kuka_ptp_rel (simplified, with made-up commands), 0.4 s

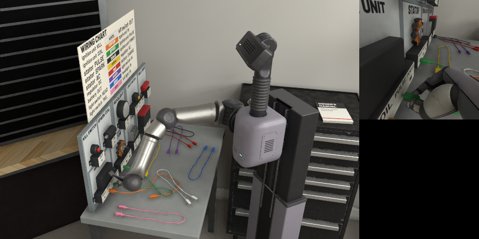R joints 97 14 32 68 84 85 24, 564 -272 56, 51 -49 -71, -69 -72 0, 1, tips 13 30 103, 13 48 106, 5 38 52, -9 37 47. Torso joints 790. Base. Camera 836 1043 1122, -35 -80 -49, -91 40 -1

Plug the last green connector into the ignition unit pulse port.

PTP_REL {A1 -2.76, A2 -1.44, A3 0.99, A4 -7.18, A5 2.26, A6 1.50, A7 -2.59}
GRIP(0.0)
